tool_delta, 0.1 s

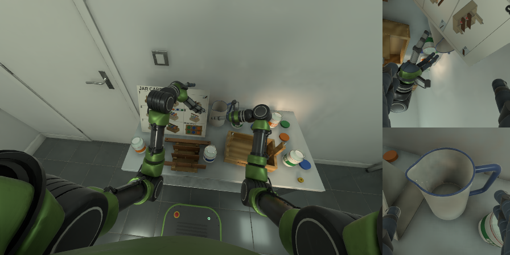R 201 648 539, -26 69 68, 93 -1 37, 126, tips 0 -75 145, 12 74 146, -12 74 147. L 27 480 507, 68 63 37, -24 -29 93, 126, tips 0 75 145, 12 -74 147, -12 -74 147. Base. Head 6 55. Camera 788, 0 82 57, 100 0 0

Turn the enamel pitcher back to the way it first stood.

R500500500500499501500t500500500i500499501m500500500 L500500500 B500500500
